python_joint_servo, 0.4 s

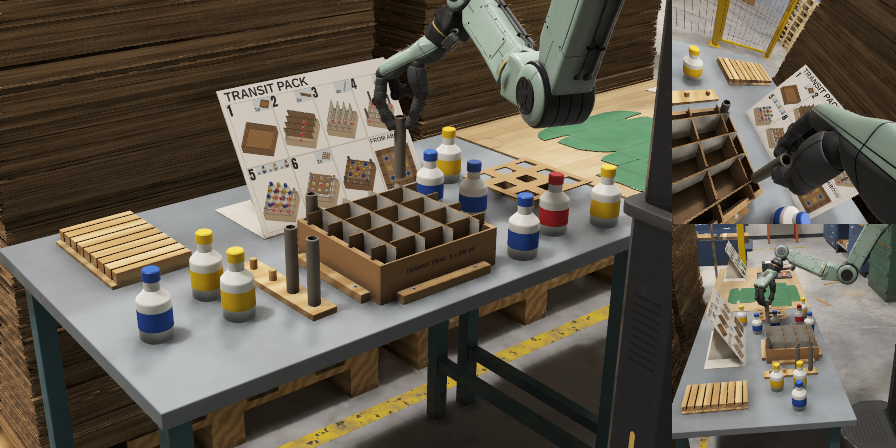R joints 17 18 92 29 -88 -48, 640 -52 223, -1 1 -100, 80 60 0, 12, tips 19 40 148, 30 72 150, 8 70 150, -13 52 67. Torso joints 828. Base. Camera -815 994 780, 78 -48 -39, -53 -85 -2
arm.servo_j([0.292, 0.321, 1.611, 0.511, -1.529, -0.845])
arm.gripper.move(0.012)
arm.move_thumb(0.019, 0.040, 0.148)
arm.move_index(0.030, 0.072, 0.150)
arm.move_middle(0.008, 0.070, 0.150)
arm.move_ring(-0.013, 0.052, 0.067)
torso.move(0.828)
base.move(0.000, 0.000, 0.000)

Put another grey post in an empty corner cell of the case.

arm.servo_j([0.307, 0.326, 1.587, 0.505, -1.511, -0.867])
arm.gripper.move(0.000)
arm.move_thumb(0.022, 0.052, 0.145)
arm.move_index(0.030, 0.064, 0.147)
arm.move_middle(0.007, 0.065, 0.147)
